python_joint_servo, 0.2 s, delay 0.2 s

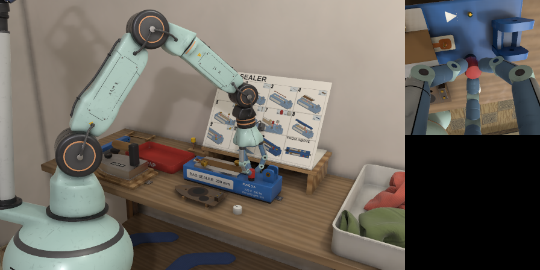R joints 48 23 102 5 42 86, 315 -396 102, 2 -14 -99, -72 -69 8, 17, tips 0 -15 146, 15 9 147, -15 9 146. Torso joints 204. Base. Camera -847 -668 665, 87 33 -35, 35 -94 -1
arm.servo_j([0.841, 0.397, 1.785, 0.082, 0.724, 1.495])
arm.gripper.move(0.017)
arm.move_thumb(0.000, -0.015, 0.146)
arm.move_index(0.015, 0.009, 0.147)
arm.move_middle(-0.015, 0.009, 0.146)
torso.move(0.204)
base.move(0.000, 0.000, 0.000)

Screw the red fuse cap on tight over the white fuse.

arm.servo_j([0.845, 0.400, 1.782, 0.089, 0.726, 2.405])
arm.gripper.move(0.002)
arm.move_thumb(0.000, -0.005, 0.141)
arm.move_index(0.001, 0.000, 0.139)
arm.move_middle(-0.001, 0.000, 0.138)
